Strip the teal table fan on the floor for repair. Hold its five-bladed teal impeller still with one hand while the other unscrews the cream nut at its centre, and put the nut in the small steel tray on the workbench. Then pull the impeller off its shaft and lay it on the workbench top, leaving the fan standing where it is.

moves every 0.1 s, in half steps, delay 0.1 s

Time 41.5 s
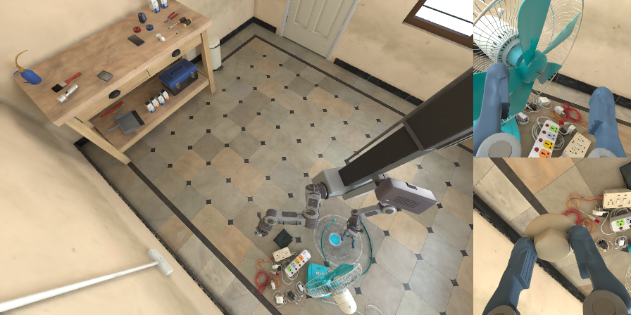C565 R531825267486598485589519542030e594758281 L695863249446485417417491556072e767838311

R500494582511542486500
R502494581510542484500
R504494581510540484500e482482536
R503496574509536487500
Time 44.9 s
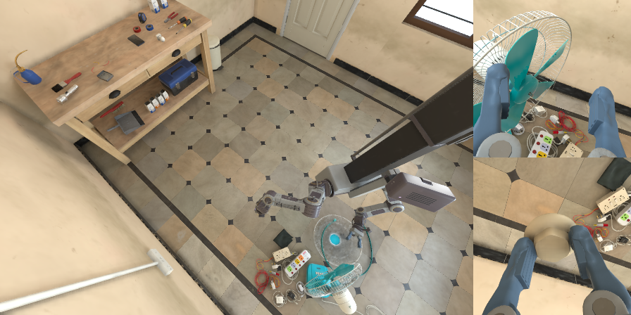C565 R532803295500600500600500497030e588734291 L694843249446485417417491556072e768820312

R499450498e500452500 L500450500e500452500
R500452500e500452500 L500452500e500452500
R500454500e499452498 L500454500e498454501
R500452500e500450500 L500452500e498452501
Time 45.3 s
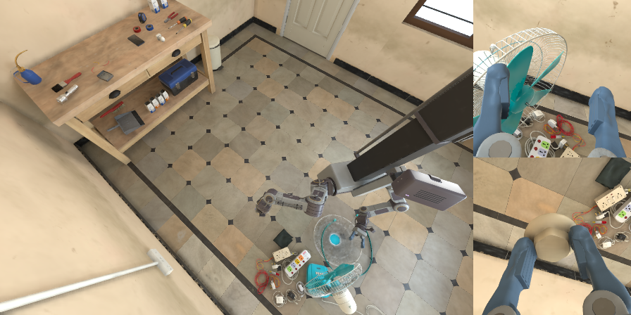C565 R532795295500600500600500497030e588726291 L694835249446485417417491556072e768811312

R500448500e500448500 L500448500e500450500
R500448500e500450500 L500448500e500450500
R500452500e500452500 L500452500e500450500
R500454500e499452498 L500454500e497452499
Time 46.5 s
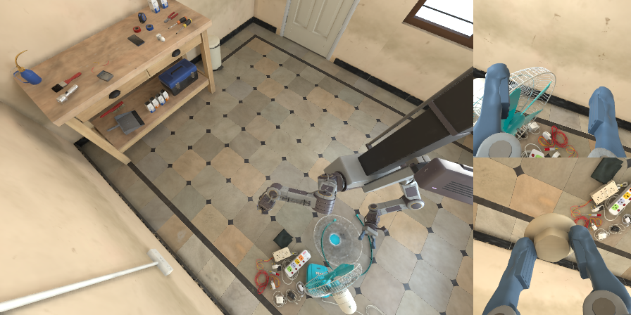C565 R532769295500600500600500497030e588699291 L694809249446485417417491556072e768784312

R500454500e500450500 L500454500e498452501
R500452500e500450500 L500450500e500450500
R500448500e500450500 L500448500e500450500
R500450500e500450500 L500450500e500450500
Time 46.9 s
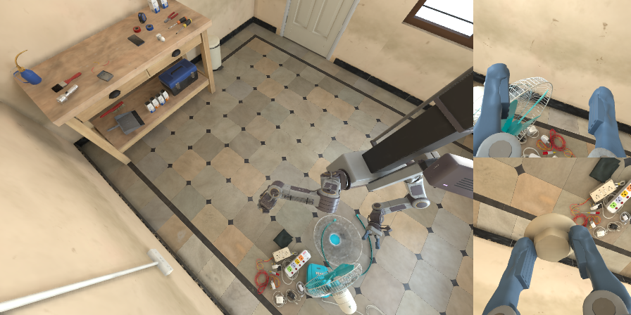C565 R532760295500600500600500497030e588690291 L694800249446485417417491556072e768776312

R500450500e500450500 L500450500e500450500
R500450500e500450500 L500450500e500450500
R500450500e500450500 L500450500e500450500
R500450500e500450500 L500452500e500450500
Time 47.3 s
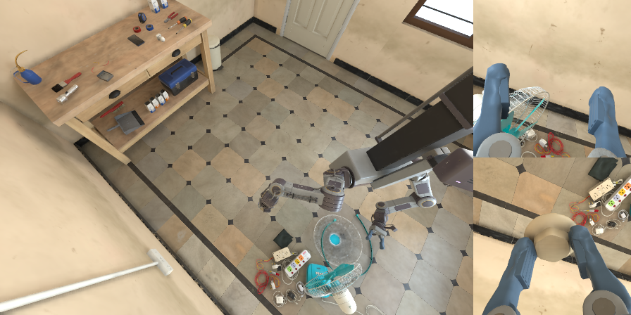C565 R532750295500600500600500497030e588681291 L694790249446485417417491556072e768766312

R500450500e500450500 L500450500e500450500
R500450500e500450500 L500450500e500450500
R500450500e500450500 L500450500e500450500
R500450500e500450500 L500450500e500450500
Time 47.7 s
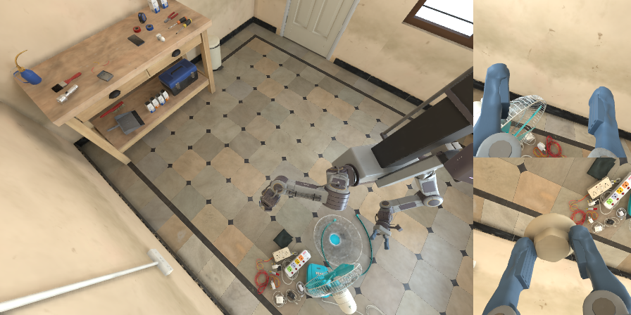C565 R532742295500600500600500497030e588672291 L694782249446485417417491556072e768758312

R500452500e499450498 L500452500e498450501
R500450500e499450498 L500450500e498450501
R500452500e499450498 L500452500e498450501
R500456500e498452496 L500456500e496452500
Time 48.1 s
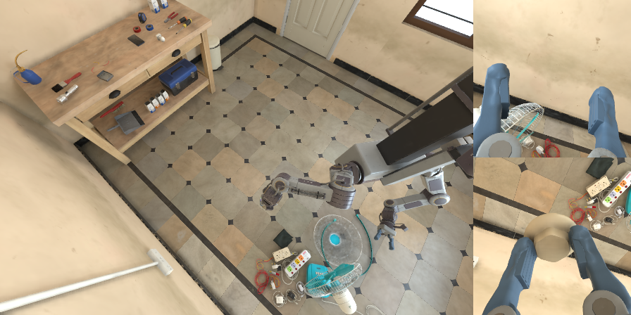C565 R532732295500600500600500497030e588663291 L694772249446485417417491556072e767749312

R500464500e498458496 L500464500e496458500
R500472500e498468496 L500470500e496468502
R500480500e499478498 L500478500e498478501
R500486500 L500486500
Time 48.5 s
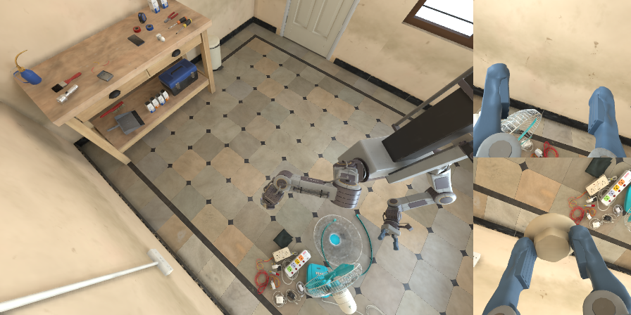C565 R532725295500600500600500497030e588655290 L694765249446485417417491556072e767741312

hold
hold
hold
hold
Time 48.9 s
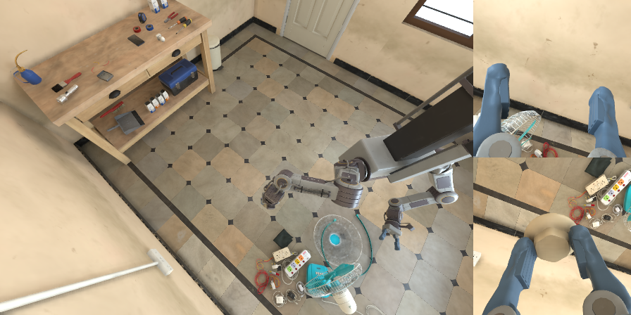C565 R532723295500600500600500497030e588654290 L694763249446485417417491556072e767739312

hold
B498498500
B495496500
B492494500
B490492500
B487489500
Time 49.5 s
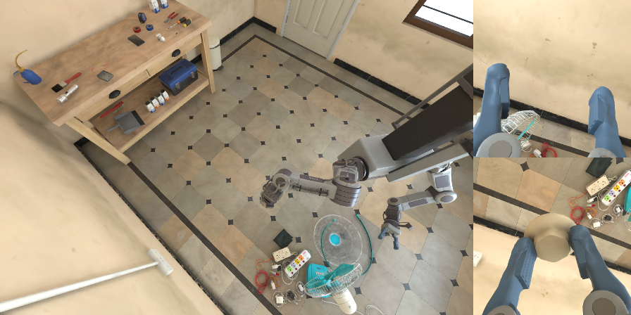C565 R530723296500600500600500497030e586654292 L693763251446485417417491556072e765739314

B484487500
B482485500
R499500503 B479484500
B477482500
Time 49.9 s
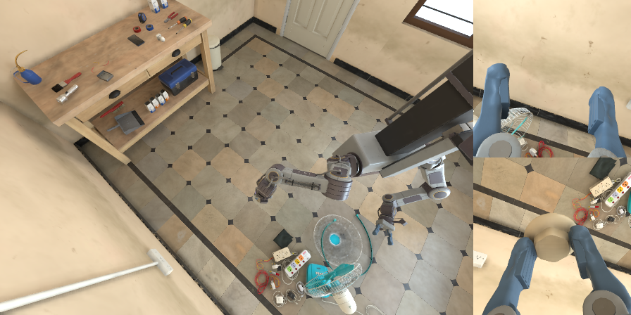C565 R524723302500600500600500497030e580654297 L686763256446485417417491556072e759739319

B474479500
B472477500
B470475500
B468473500
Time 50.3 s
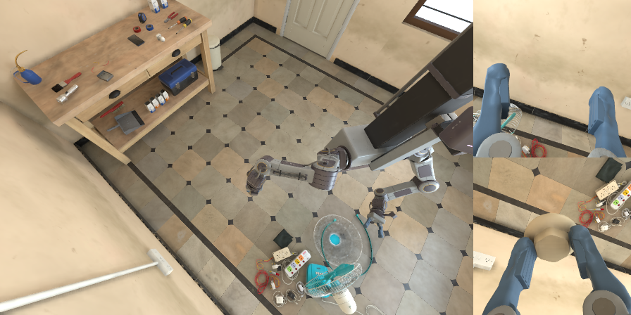C565 R513723311500600500600500497030e569654306 L675763265446485417417491556072e748739328

B465472500
B462470500
B460468500
L498500501 B459467500
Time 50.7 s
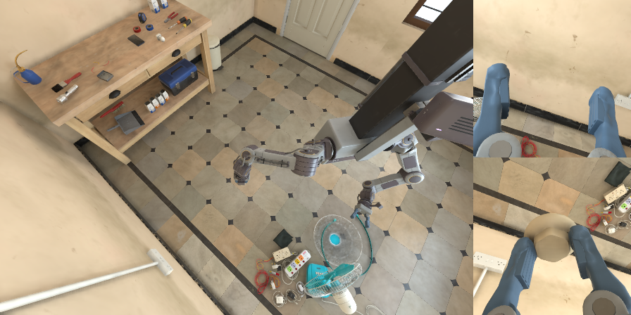C565 R498723323500600500600500497030e554654319 L661763278446485417417491556072e733739341

B457466500
B455464500
B453462500
B452461500
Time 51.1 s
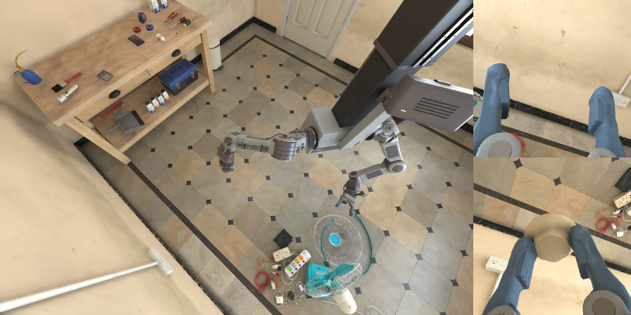C565 R480724339500600500600500497030e536654334 L643763293446485417417491556072e715739356

B450460500
B449458500
B447457500
B446456500
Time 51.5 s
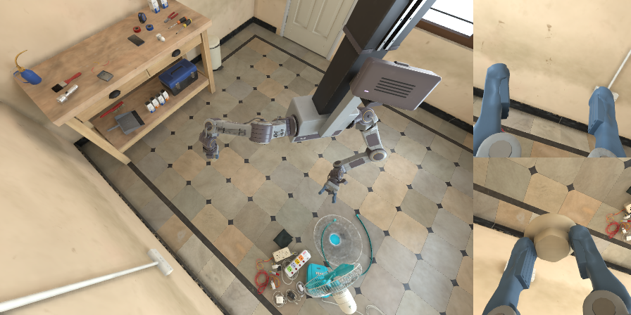C565 R462723354500600500600500497030e515654352 L624763309446485417417491556072e694739374

B445456500
B444455500
B443454499
B442453499
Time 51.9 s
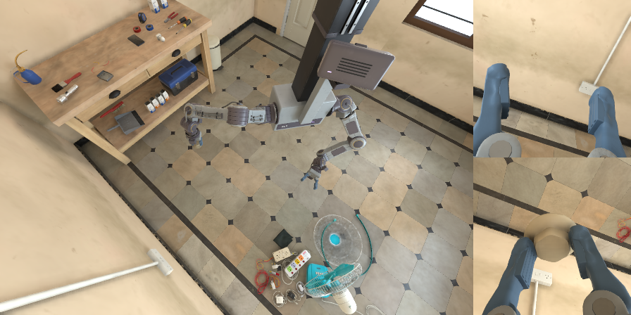C565 R435723377500600500600500497030e491654372 L598763331446485417417491556072e670739394

B442453500
B441453500
B441452500
B441452500
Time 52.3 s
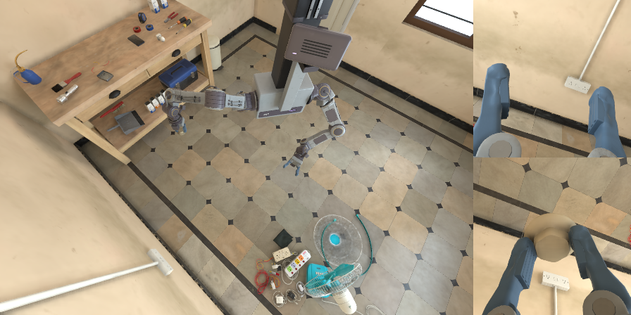C565 R410723398500600500600500497030e467654393 L573763352446485417417491556072e645739415

B440451500
B440451500
B440452500
B441452500
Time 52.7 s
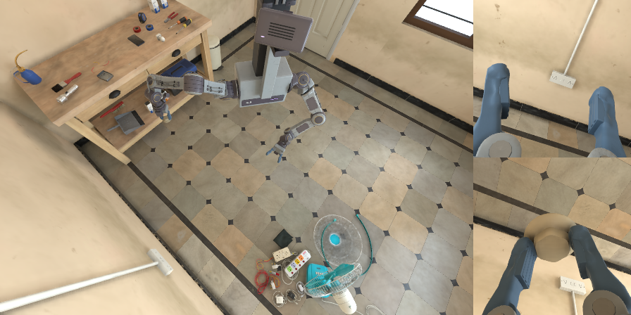C565 R385723420500600500600500497030e441654415 L547763374446485417417491556072e620739436

B441452500
B441452500
B441453500
B442454500
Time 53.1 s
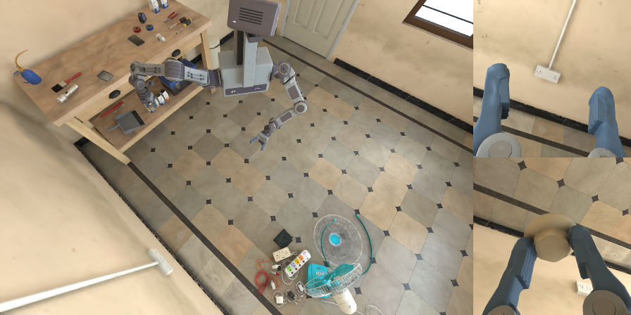C565 R363723438500600500600500497030e416654436 L525763392446485417417491556072e594739458

B443454500
B444455500
B446456500
B447456500
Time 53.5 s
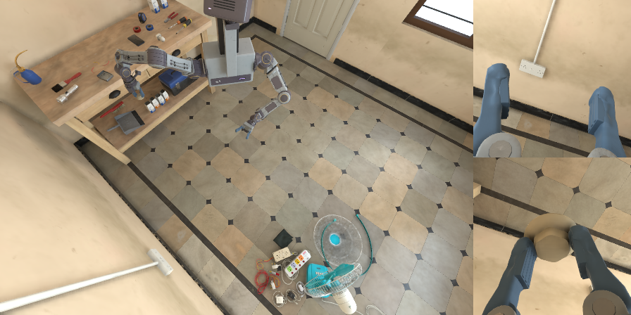C565 R335723462500600500600500497030e391654457 L497763416446485417417491556072e570739478

B447457500
B448459500
B450460500
B452461500
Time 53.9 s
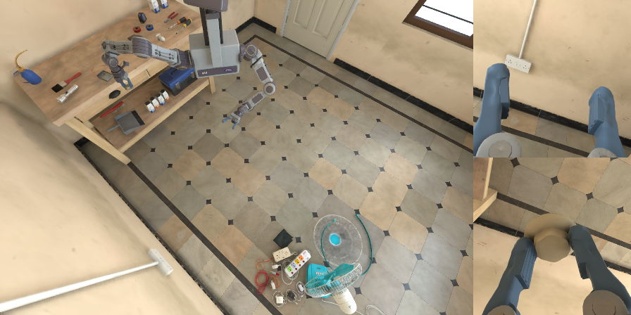C565 R315723478500600500600500497030e369654476 L477763433446485417417491556072e548739498

B454462500
B456464500
B457465500
B459467500
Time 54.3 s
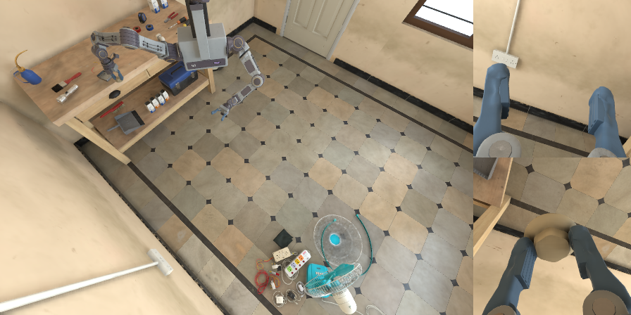C565 R295723496500600500600500497030e349654493 L457763450446485417417491556072e528739514

B461469500
B463470500
B465472500
B468474500
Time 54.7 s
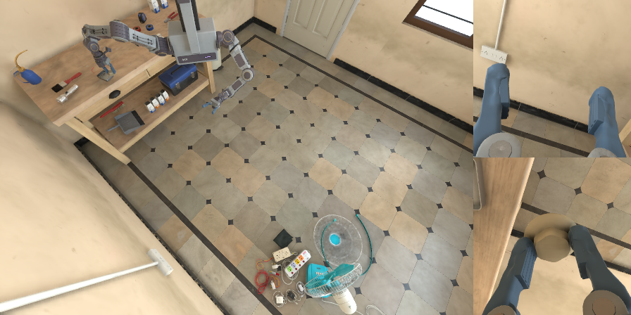C565 R278723510500600500600500497030e332654507 L440763465446485417417491556072e511739529

B470475500
B472477500
B474479500
B477482500
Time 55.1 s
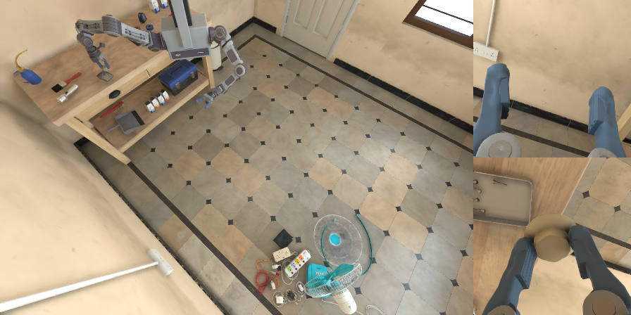C565 R264723522500600500600500497030e319654518 L426763476446485417417491556072e498739540

B480484500
B482486500
B485487500
B488490500
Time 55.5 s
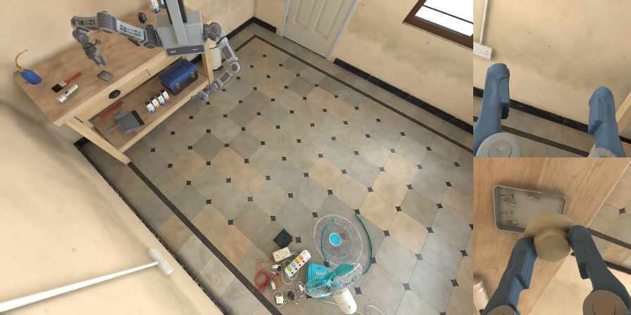C565 R254723531500600500600500497030e310654526 L416763485446485417417491556072e489739547

B490492500
B492494500
B495496500
hold
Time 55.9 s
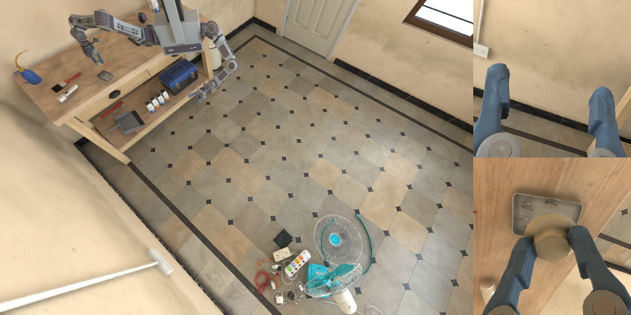C565 R249723534500600500600500497030e305654530 L411763489446485417417491556072e484739551

hold
hold
hold
hold
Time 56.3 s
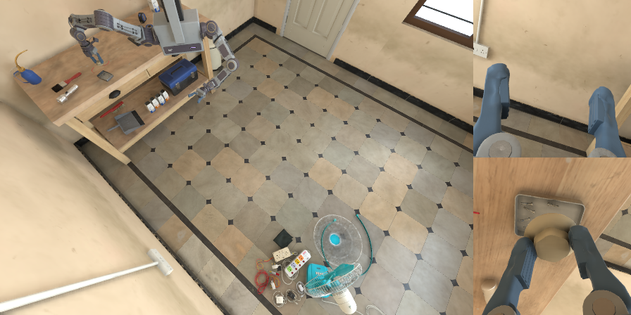C565 R249723535500600500600500497030e305654530 L411763489446485417417491556072e484739551

R497520490
R494542478
R491568469
R491578462501498502500
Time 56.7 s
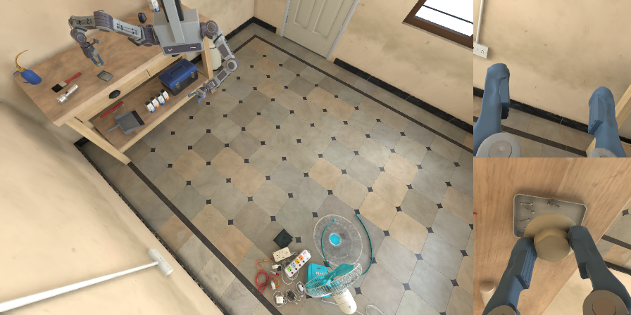C565 R249725534500600500600500497030e304655529 L411763489446485417417491556072e484739551

R492576470
R496564482
R496550493500500500500
R498540496
